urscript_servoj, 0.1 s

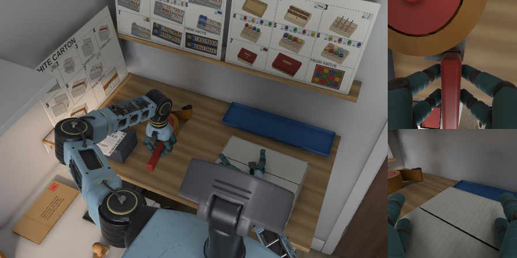R joints 19 -3 -52 84 -27 -23 130, 539 171 1000, 78 61 -17, 62 -79 1, 112, tips 19 -66 131, 19 66 131, -19 66 131, -19 -66 131. L joints 82 70 -98 84 86 -74 117, 480 449 948, 0 4 -100, 20 -98 -4, 15, tips 18 14 130, 19 -17 131, -19 -17 131, -19 14 130. Torso joints 788. Base. Camera -207 -102 1993, 58 35 -74, 51 -86 -1
servoj([0.3273, -0.0460, -0.9022, 1.4695, -0.4664, -0.3944, 2.2636]) # right
rq_move(0) # right
set_thumb([0.019, -0.066, 0.131]) # right
set_index([0.019, 0.066, 0.131]) # right
set_middle([-0.019, 0.066, 0.131]) # right
set_ring([-0.019, -0.066, 0.131]) # right
servoj([1.4243, 1.2249, -1.7124, 1.4729, 1.5036, -1.2920, 2.0441]) # left
rq_move(221) # left
set_thumb([0.018, 0.014, 0.130]) # left
set_index([0.019, -0.017, 0.131]) # left
set_middle([-0.019, -0.017, 0.131]) # left
set_ring([-0.019, 0.014, 0.130]) # left
set_torso([0.788])
set_base([0.000, 0.000, 0.0000])

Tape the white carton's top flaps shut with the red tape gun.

servoj([0.3288, -0.0443, -0.9041, 1.4633, -0.4609, -0.3937, 2.2643]) # right
set_middle([-0.019, 0.065, 0.132]) # right
set_ring([-0.019, -0.071, 0.129]) # right
servoj([1.5115, 1.2050, -1.7153, 1.6832, 1.2649, -1.4112, 2.1173]) # left
rq_move(254) # left
set_thumb([0.018, -0.015, 0.111]) # left
set_index([0.019, 0.029, 0.095]) # left
set_middle([-0.019, 0.027, 0.097]) # left
set_ring([-0.019, -0.028, 0.097]) # left
